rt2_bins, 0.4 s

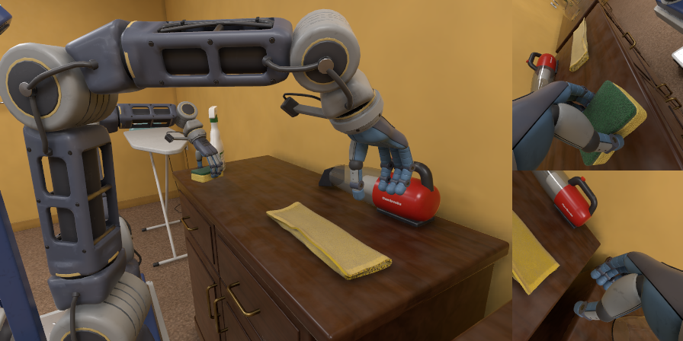R 588 -316 193, 0 0 -100, 100 0 0, 40, tips 13 13 105, 18 66 106, 3 66 105, -10 66 102. L 535 327 71, 0 0 -100, -34 94 0, 52, tips 13 -8 105, 17 -73 105, 3 -73 105, -11 -70 103. Camera 254 -606 348, 43 86 -28, 89 -46 -5

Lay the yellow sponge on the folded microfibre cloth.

0 128 128 128 128 128 128 128 128 128 128 128 128 128 128 128 128 128 128 128 144 63 144 128 128 171 146 129 124 127 128 130 128 128 129 128 128 128 128
